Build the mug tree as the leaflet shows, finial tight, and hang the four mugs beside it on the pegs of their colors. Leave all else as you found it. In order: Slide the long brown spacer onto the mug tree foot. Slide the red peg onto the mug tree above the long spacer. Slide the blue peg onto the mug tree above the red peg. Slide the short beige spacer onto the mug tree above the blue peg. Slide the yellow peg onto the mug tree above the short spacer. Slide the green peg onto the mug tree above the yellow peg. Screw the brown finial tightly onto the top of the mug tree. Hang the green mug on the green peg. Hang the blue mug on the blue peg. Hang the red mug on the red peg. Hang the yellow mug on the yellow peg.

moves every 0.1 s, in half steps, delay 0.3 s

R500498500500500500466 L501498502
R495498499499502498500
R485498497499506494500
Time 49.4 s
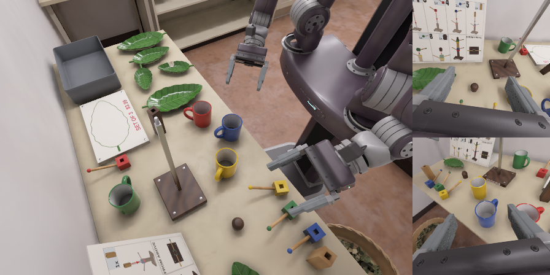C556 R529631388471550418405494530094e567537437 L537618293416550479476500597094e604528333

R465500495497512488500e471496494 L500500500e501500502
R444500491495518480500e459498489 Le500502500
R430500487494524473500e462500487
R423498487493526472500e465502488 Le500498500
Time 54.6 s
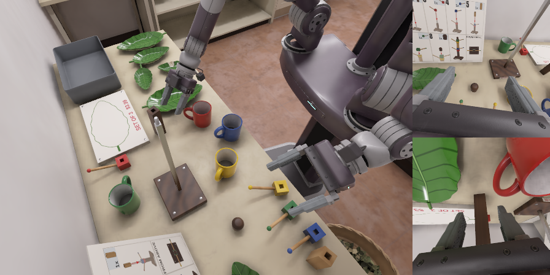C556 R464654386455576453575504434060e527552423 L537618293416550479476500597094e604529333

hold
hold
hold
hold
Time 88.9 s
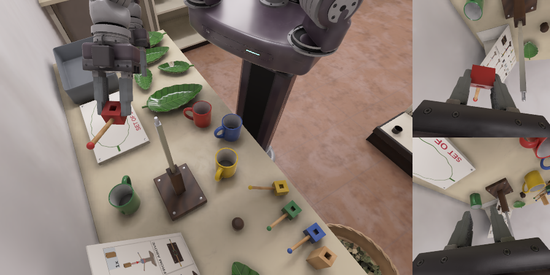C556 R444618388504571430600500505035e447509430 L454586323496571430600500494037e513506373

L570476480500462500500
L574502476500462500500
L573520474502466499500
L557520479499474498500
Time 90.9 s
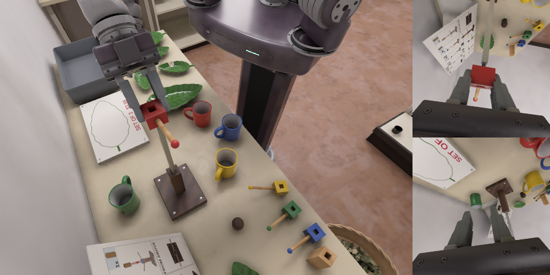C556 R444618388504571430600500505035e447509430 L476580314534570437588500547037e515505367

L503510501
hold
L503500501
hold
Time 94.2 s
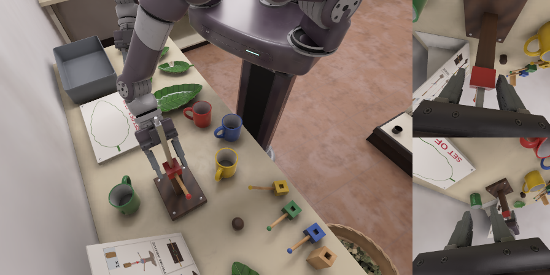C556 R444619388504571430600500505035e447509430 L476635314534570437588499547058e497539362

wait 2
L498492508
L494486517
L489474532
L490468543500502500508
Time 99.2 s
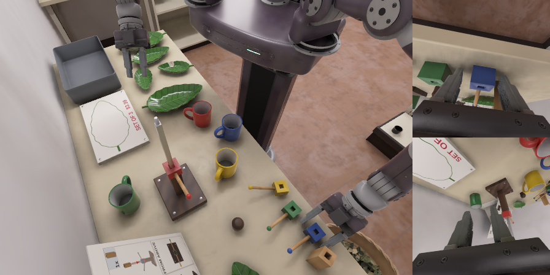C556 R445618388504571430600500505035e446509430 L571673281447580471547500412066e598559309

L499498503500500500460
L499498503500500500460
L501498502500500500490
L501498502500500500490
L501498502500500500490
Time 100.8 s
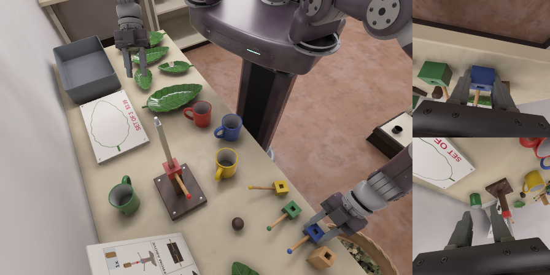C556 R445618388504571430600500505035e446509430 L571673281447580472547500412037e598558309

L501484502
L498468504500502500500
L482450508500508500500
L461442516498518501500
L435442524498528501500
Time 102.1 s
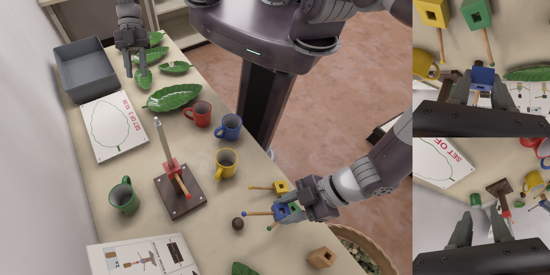C556 R445618388504571430600500505035e446509430 L541648291440580498503499400037e575535309

L496494505
hold
hold
hold
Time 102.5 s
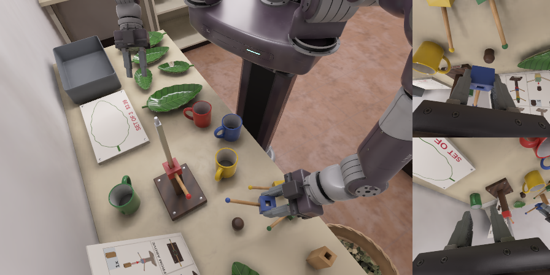C556 R445618388504571430600500505035e446509430 L535645293440580503494500400037e571532309

R501492502e500494500 L498492501e501494497
R501478502e500480500 L499478503e501482497
R501464502e497466499 L501464502e502468499
R500452504e500456500 L503452501e501456502
R500444504e506446503 L501442502e501448502
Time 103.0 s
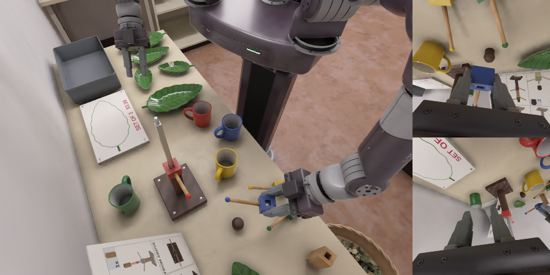C556 R445617388504571430600500505035e446508430 L535644293440580503494500400037e570531309

R501444502e505448501 L499444503e501448502
R501450502e502452499 L499448503e500452500
R501452502e500454500 L501452502e502454499
R501452502e500454500 L501452502e502454499
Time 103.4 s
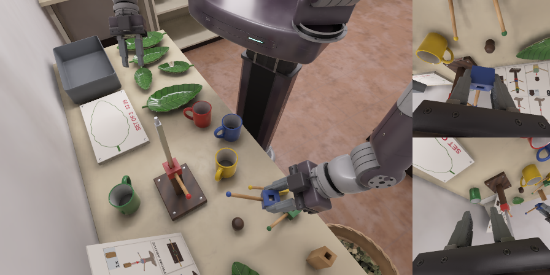C556 R445606388504571430600500505035e447496431 L535633293440580503494500400037e570519309

R501452502e499454498 L501452502e502454499
R501452502e499454498 L501450502e500454500
R501454502e497456499 L502454503e500456500
R501456502e497458499 L501454502e502458499
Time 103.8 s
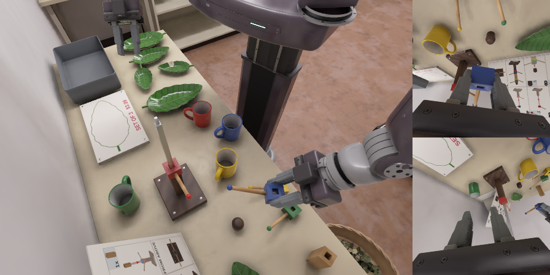C556 R445597388504571430600500505035e447488431 L535624293440580503494500400037e570512309

R501462502e493464500 L499462503e501464497
R499474503e490476499 L499474503e500476496
R499488503
hold
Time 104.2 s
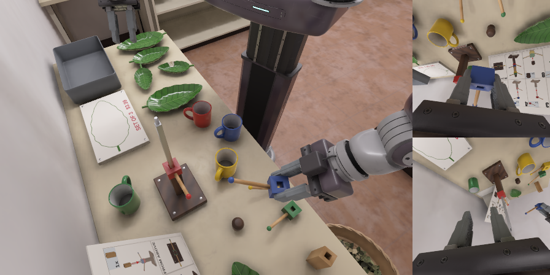C556 R445587388504571430600500505035e446477430 L535614293440580503494500400037e570500309

hold
hold
hold
R502498503 L492484507498504501500
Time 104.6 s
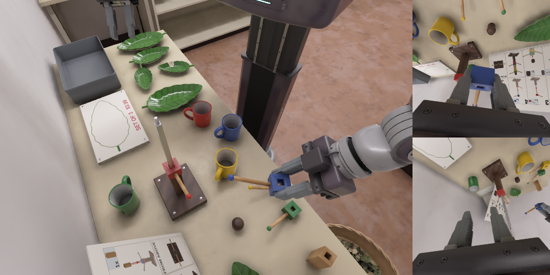C556 R444586388504571430600500505035e445476430 L535613293440580503494500400037e570499309

L480468509500510500500
L461444516501518502500
L446426522501526502500
L433416528500532500500
L428418528500534500500
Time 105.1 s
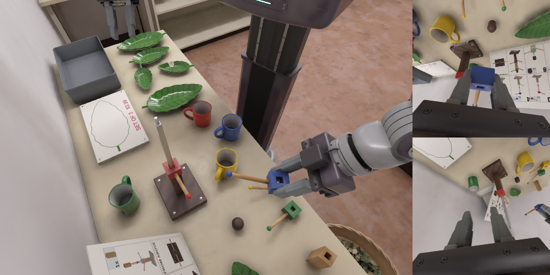C556 R445585388504571430600500505035e446476430 L533610294440580505491499400037e569497310

L423422531501536502500
L421430532501538502500
L419436531501540502500
L419442531501540502500
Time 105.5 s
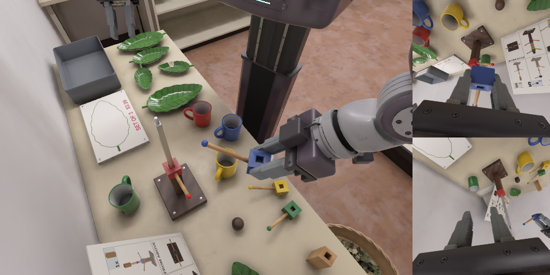C556 R445586388504571430600500505035e446476430 L520594298443580517471499404037e559484317

L417448532501540502500
L417452532501540502500
L417464532501540502500
L418476529501540502500
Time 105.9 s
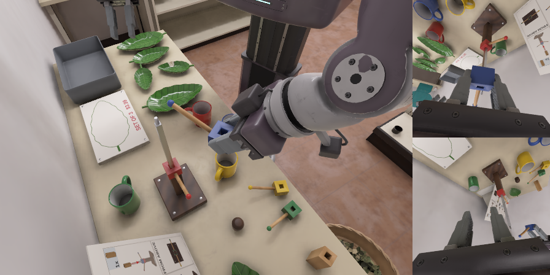C556 R445586388504571430600500505035e446476430 L504581305450580532446499416037e548478324

L420492530501538502500
L427504526501534502500
L445506520501526502500
L466506513500518500500
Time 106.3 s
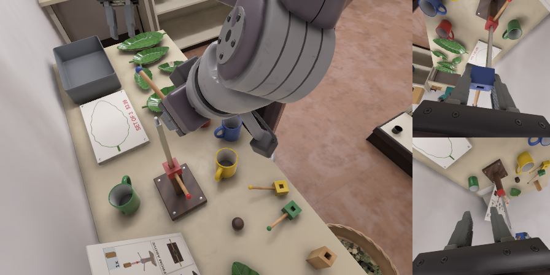C556 R444586388504571430600500505035e446476430 L486574311461580546423500436037e536480327

L486502508
hold
hold
hold
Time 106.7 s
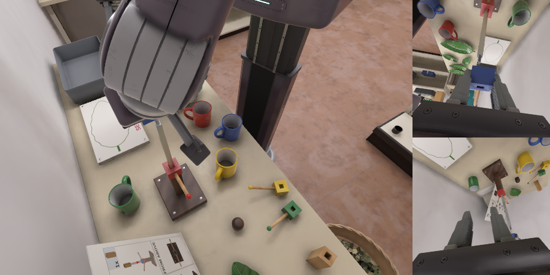C556 R444586388504571430600500505035e446476430 L473575315471580553412500452037e526488328

hold
hold
L502498499
L503498498
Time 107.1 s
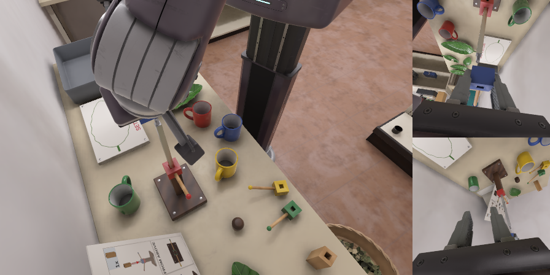C556 R445585388504571430600500505035e446476430 L473575315472580553412500453037e526489328

hold
hold
hold
L506502503
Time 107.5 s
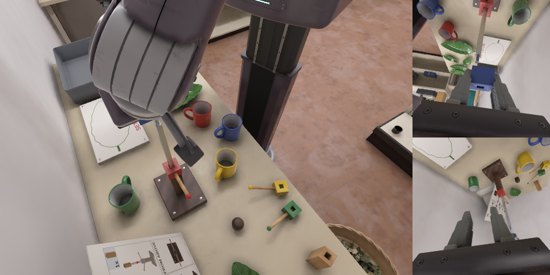C556 R444586388504571430600500505035e446476430 L473575315472580553412500453037e526489328

L510506506
L514512508
L515516510
L514520508
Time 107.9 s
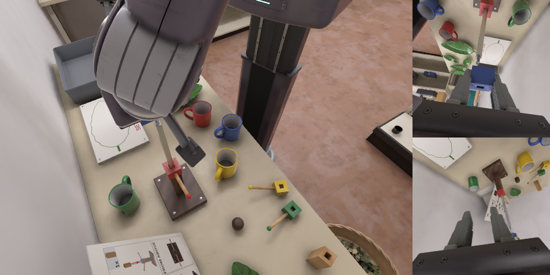C556 R444586388504571430600500505035e446476430 L473576315472580553412500453037e526489328

L506522503
L504522502
L503520501
L503518501501500502500
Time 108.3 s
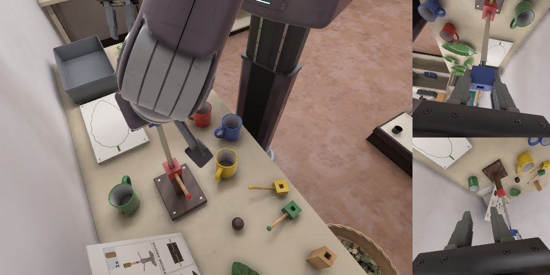C556 R444585388504571430600500505035e446476430 L476579317472580553412500453037e526489327

L503518501
L503514501500500500500
L502510503
hold
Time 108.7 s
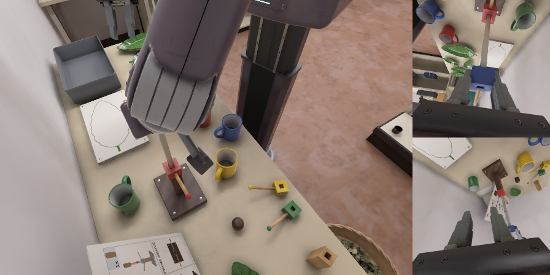C556 R444586388504571430600500505035e446476430 L476584317471579554412500453037e525492326

hold
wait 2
L501506502
L501518502
L501538502
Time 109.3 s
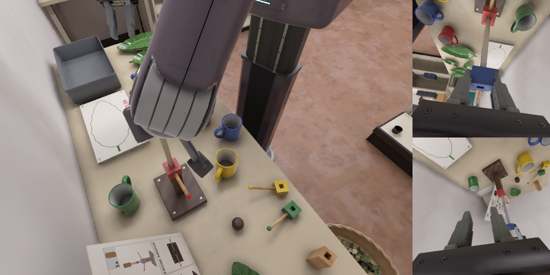C556 R444586388504571430600500505035e446476430 L476586316472580553412500453037e525493325

L501554502
L501564502
L501568502
L501570502
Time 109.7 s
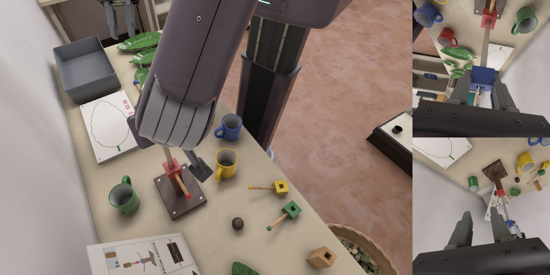C556 R445585388504571430600500505035e446476430 L476591316472580554412500453037e524497324

L501568502
L501568502
L501568502
L501566502
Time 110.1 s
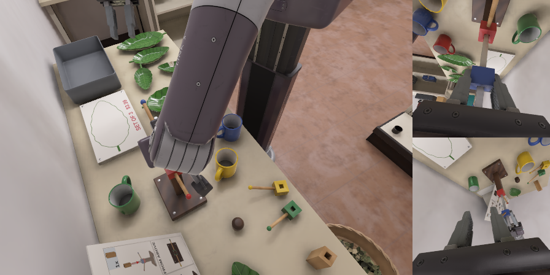C556 R445585388504571430600500505035e446476430 L476606316472579554412500453037e522507322

L501562502
L501552502
L501538502
L501524502
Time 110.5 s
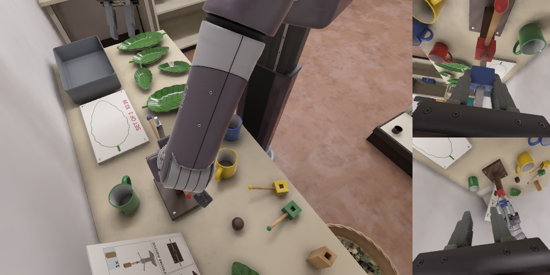C556 R444585388504571430600500505035e446476430 L476620316472579554412500453037e520520320

L501512502
L501504502
hold
L501502502
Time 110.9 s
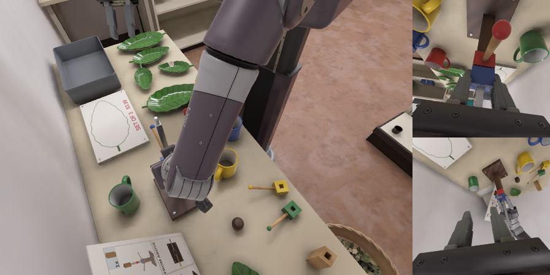C556 R444585388504571430600500505035e446476430 L476628316472580554412500453037e520528320

L501502502500500500521
hold
hold
hold
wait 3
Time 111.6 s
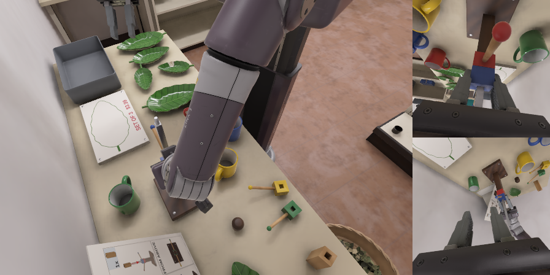C556 R445585388504571430600500505035e446476430 L476628316471579554412500453037e520529320

hold
hold
hold
hold
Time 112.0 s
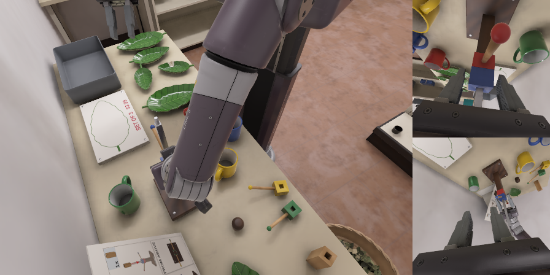C556 R444586388504571430600500505035e446476430 L475629316472579554412500453058e520529320

hold
L504492495
L511484487
L519470473
L528462465500496500500
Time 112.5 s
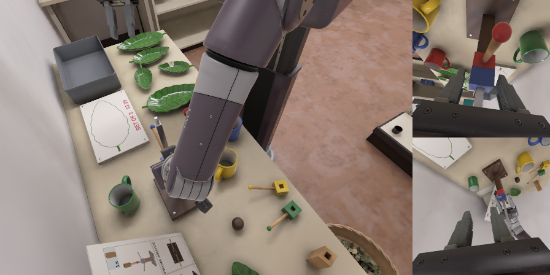C556 R444585388504571430600500505035e446476430 L475628317471579554412500453058e520529320

L539462464500488500500
L548468467500480500500
L558476473500470500500
L566484478503464501500
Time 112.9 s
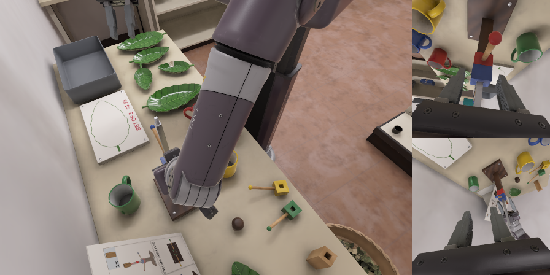C556 R444586388504571430600500505035e446476430 L479623311471580553412500452058e523525317

L571488479503462501500
L569492479500462500500
L568498477500462500500
L568504477500462500500
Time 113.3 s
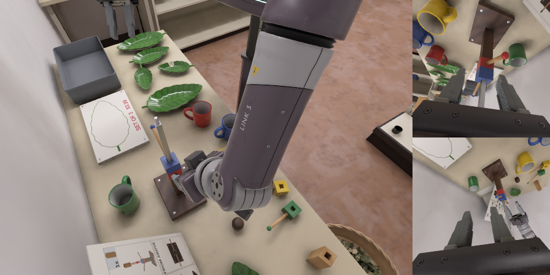C556 R444586388504571430600500505035e446476430 L490618305460579547424500435058e533516313

L568512477501462502500
L568516474501460502500
L568522474500462500500
L568526474500462500500
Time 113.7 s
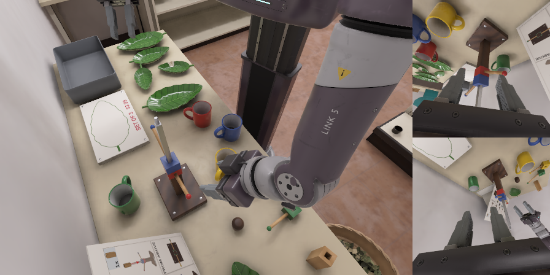C556 R445585388504571430600500505035e446476430 L504618300448579534445500417058e545510309

L568530474500460500500
L570532473500460500500
L570532473500460500500
Re500500500 L567532472500462500500e557526490
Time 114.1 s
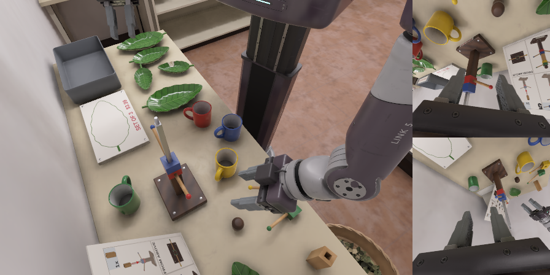C556 R445585388504571430600500505035e446476430 L518623294440578518470500404058e557512306

L570532473500462500500
L573532474498460501500
L573534474498460501500
L576536476500460500500
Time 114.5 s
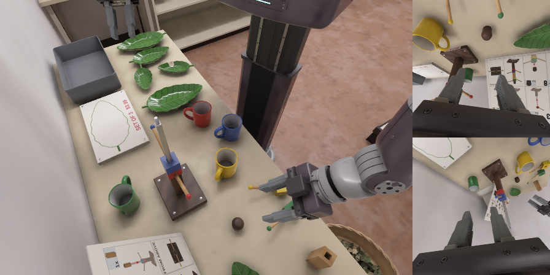C556 R445585388504571430600500505035e446476430 L532630288437577501499500400058e570518305

L579538477500462500500
L582540478500460500500
L586544478499460498500
L589546478499460498500
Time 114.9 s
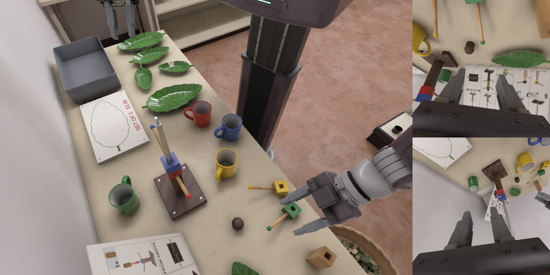C556 R445585388504571430600500505035e446476430 L548637282438577483527501404058e582525305

L588546481497462499500
L583542484498464501500
L565532488500472500500
L542520492499482498500
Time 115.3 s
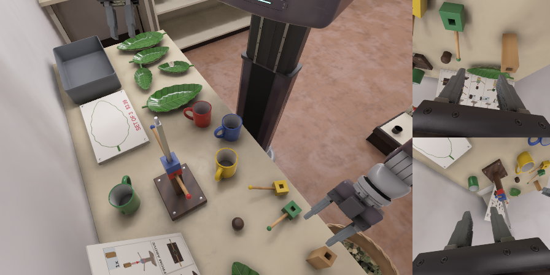C556 R445585388504571430600500505035e446476430 L565647277445577467553501415058e594534308

L520508498
hold
hold
L498498501
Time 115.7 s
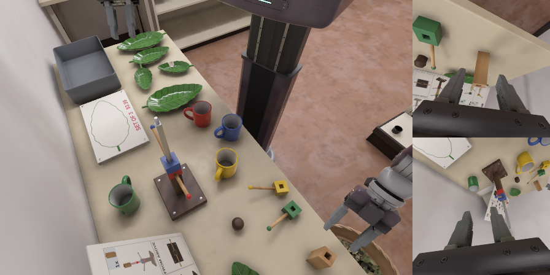C556 R445585388504571430600500505035e446476430 L579654274453576456569501428058e602542312

L497502499
L487514494500498500500
L476528486
L467542480
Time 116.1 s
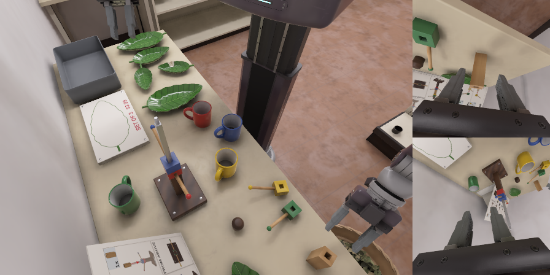C556 R445585388504571430600500505035e446476430 L580654274454576455570500428058e602542312

L467546475
L471540478
L481528483
L490518490
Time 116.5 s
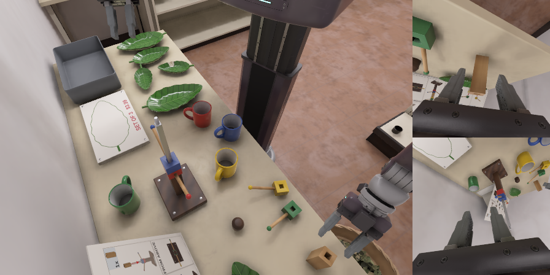C556 R445585388504571430600500505035e446476430 L576660271454576455570501429058e597548312

L494510494
hold
L498500501
hold
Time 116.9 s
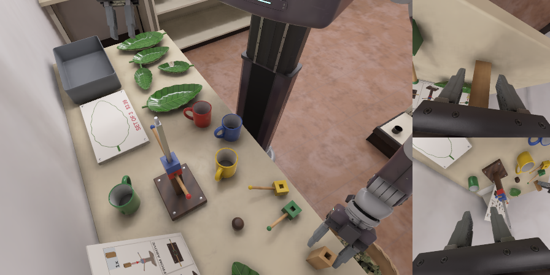C556 R445585388504571430600500505035e446476430 L571667267454577455570500429058e592557312

hold
L501496502500500500460
L501496502500500500460
L501496502500500500460
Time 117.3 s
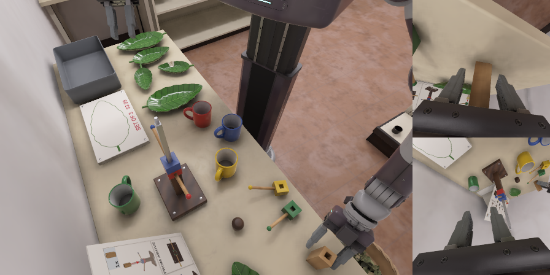C556 R445585388504571430600500505035e446476430 L570668267454577455570500429058e592558312

L501498502500500500490
L501498502500500500490
L499498503500500500490
hold
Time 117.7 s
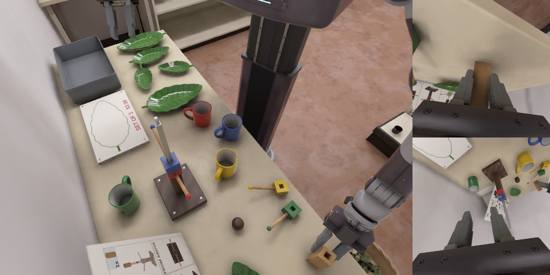C556 R445585388504571430600500505035e446476430 L571668267454577455570501429031e592557312

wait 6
L500498504
hold
hold
L499498503
hold
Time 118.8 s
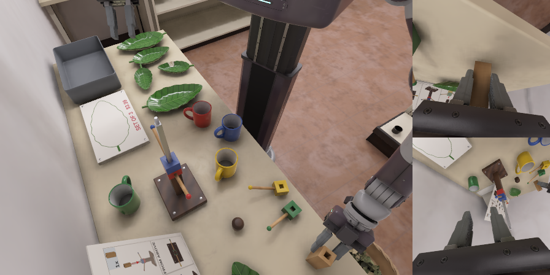C556 R445585388504571430600500505035e446476430 L570668267454577455570500429031e592557312

L499496503
L499484503
L498468504
L487446510
L472428516498502501500
L454416524
L439412531500504500500
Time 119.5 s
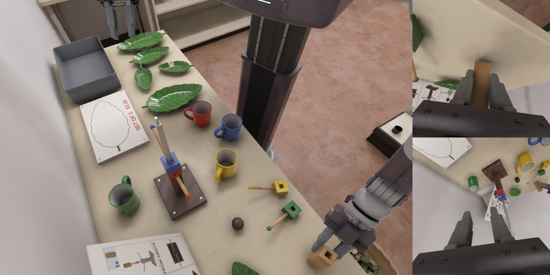C556 R445585388504571430600500505035e446476430 L570664267454577455570500429031e592551310

L431410536
L429412537501504502500
L429412537499504503500
L431412536499504503500
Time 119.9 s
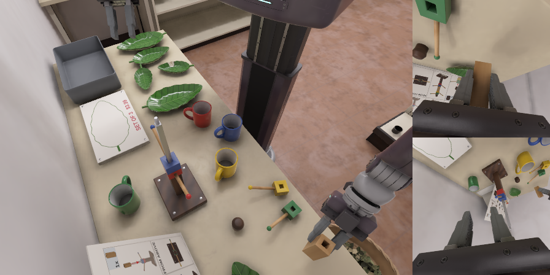C556 R445585388504571430600500505035e446476430 L560647272454577455570499428031e584531307

L431412536501504502500
L429412537501504502500
L428412535500506500500
L428412535
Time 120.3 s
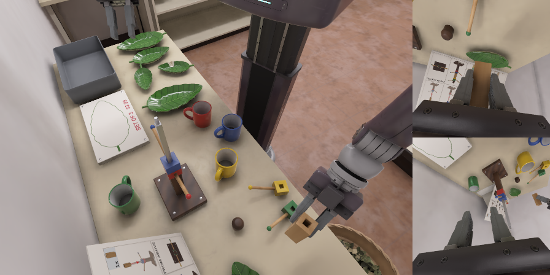C556 R445585388504571430600500505035e446476430 L548631278453577456569500427031e575518308

Re501500502 L430412534499504503500e439416535
L431410536499504503500
L431410536
L431412536501504502500
